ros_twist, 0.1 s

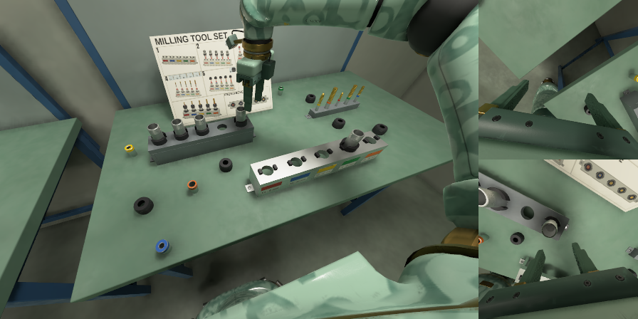R 588 -202 160, -1 0 -100, 64 -77 -1, 53. L 430 392 180, 0 0 -100, 66 -75 0, 110. Base. Camera 194 -24 421, 59 -20 -78, -32 -95 0

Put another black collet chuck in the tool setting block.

right_twist: {linear: {x: 0.069, y: 0.087, z: -0.011}, angular: {x: -0.03, y: 0.02, z: -0.12}}
right_gripper: {position: 0.053}
left_twist: {linear: {x: 0.000, y: 0.000, z: 0.000}, angular: {x: 0.00, y: 0.00, z: 0.00}}
left_gripper: {position: 0.110}
cmd_vel: {linear: {x: 0.000, y: 0.000}, angular: {z: 0.00}}
